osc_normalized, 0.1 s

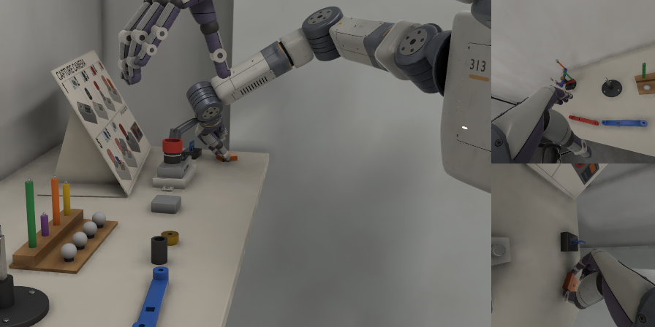R 218 -795 14, -59 -3 -81, 5 -100 0, 19, tips 14 23 124, 15 69 125, 6 43 73, -10 40 65, -21 39 58. L 624 -37 346, 0 0 -100, -100 0 0, 96, tips 15 12 123, 21 -106 124, 4 -106 125, -13 -107 122, -28 -104 102. Camera 889 675 447, -43 -86 -27, -90 44 4

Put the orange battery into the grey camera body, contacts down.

[0.001, 0.001, 0.024, 0.004, -0.012, -0.001, 0.92, 0.000, 0.009, -0.001, 0.001, -0.013, -0.004, 0.000, 0.001, -0.010, 0.000, 0.000, -0.010, 0.000, 0.000, 0.000, 0.000, 0.000, 0.000, 0.000, 0.000, 0.000, -1.00, 0.000, 0.000, 0.000, 0.000, 0.000, 0.000, 0.000, 0.000, 0.000, 0.000, 0.000, 0.000, 0.000, 0.000, 0.000]
